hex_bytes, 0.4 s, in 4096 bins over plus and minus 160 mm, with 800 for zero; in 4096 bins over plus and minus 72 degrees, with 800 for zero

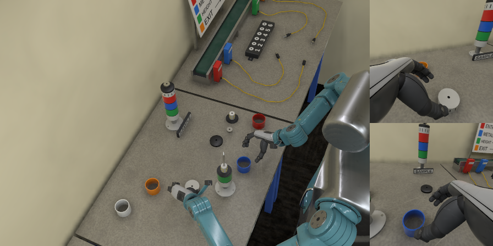R 123 1468 960, -49 84 -25, -47 0 88, 70, tips 15 4 125, 21 89 126, 4 89 125. L -138 1471 809, 20 79 58, 94 0 -33, 70, tips 15 -4 124, 21 -89 125, 4 -90 125. Base. Camera 1554, -8 79 61, 100 10 0

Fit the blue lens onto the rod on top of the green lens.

7E57F8A2580080080046A800800800800800800800800800800800800800800800442800800800800800800800800800800800800
